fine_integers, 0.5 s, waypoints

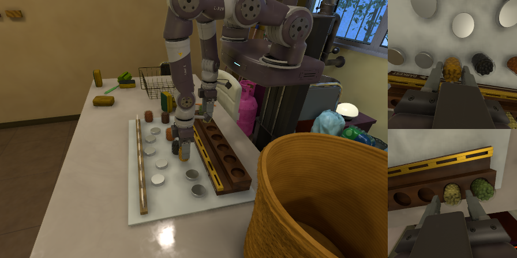R 218 -44 110, 0 0 -100, 0 -100 0, 59. L 376 181 71, 0 0 -100, 0 -100 0, 45. Base. Camera 512 809 582, -22 -81 -54, -97 24 3
21792,-4404,10999,31403,36,-40,5882,37589,18103,7104,31383,42,10,4476,0,0,0

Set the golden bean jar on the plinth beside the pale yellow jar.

28099,-9281,17315,31400,48,96,5882,30923,11672,11892,31349,129,38,3534,19,-8,0
